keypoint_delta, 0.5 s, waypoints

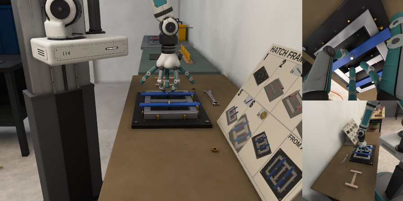R 69 318 1035, 0 100 0, -1 0 -100, 42, tips 0 -31 146, 112 -36 129, 17 23 146, -17 22 146, -112 -36 129. Base. Camera 1255, 0 34 94, 100 1 0

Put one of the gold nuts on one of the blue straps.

R500494500501500507500500492t500496502i500500500m504506502r496506502l499500500
